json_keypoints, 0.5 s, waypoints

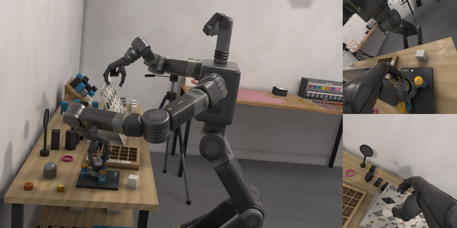R 483 -33 312, 0 0 -100, 100 3 0, 45, tips 15 17 124, 24 77 125, 7 77 126, -10 40 66, -21 40 59. L 412 378 87, 0 -1 -100, 64 77 0, 36, tips 16 -19 125, 24 -70 125, 6 -70 125, -10 -43 56, -22 -42 51. Base. Camera 41 1668 690, 8 -96 -27, -98 -12 14
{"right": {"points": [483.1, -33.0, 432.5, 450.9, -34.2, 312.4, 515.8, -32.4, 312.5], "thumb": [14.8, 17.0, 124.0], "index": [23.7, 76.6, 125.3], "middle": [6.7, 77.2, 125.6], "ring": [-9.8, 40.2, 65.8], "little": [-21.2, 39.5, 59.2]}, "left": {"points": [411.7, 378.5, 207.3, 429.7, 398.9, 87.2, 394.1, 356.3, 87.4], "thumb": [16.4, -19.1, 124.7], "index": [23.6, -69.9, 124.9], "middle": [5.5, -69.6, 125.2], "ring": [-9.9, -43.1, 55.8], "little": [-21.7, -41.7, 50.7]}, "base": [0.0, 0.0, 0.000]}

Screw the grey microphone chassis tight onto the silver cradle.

{"right": {"points": [482.9, -33.1, 432.4, 450.9, -34.3, 312.3, 515.5, -32.5, 312.4], "thumb": [14.2, 16.9, 124.5], "index": [23.7, 76.8, 125.3], "middle": [7.2, 77.4, 125.6], "ring": [-9.9, 40.4, 65.3], "little": [-20.9, 39.5, 59.3]}, "left": {"points": [412.2, 377.8, 206.4, 411.9, 410.5, 86.3, 413.0, 344.8, 86.4], "thumb": [16.5, -14.9, 124.8], "index": [23.5, -75.9, 125.0], "middle": [5.6, -76.5, 125.2], "ring": [-9.9, -41.1, 59.8], "little": [-21.7, -40.7, 54.7]}}
